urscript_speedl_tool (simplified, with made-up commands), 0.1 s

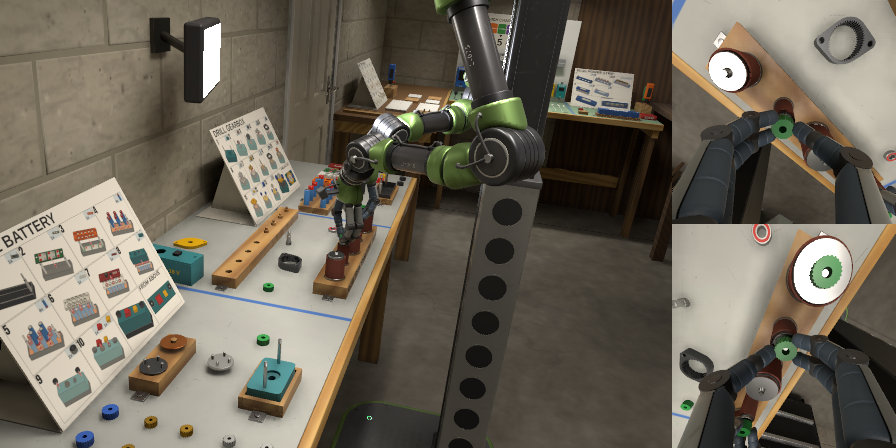R 100 541 1482, 0 100 0, 96 0 29, 16, tips 0 -17 145, 12 17 146, -12 16 146. L 63 541 1328, 0 100 0, -45 0 89, 16, tips 0 18 144, 12 -15 145, -12 -16 145. Base. Camera 648, 3 36 93, 100 -8 0

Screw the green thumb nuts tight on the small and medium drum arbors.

right: speedl(in_tool([0.005, 0.004, 0.007, 0.00, 0.00, 0.61]), a=5)
right: rq_move(252)
right: set_thumb([0.000, 0.009, -0.005])
right: set_index([0.000, 0.000, 0.000])
right: set_middle([0.000, -0.014, -0.009])
left: speedl(in_tool([-0.002, -0.004, 0.000, 0.00, 0.00, 0.61]), a=5)
left: rq_move(254)
left: set_thumb([0.000, 0.000, 0.000])
left: set_index([0.000, 0.001, 0.010])
left: set_middle([0.000, 0.000, 0.000])
set_base([0.000, 0.000, 0.00])
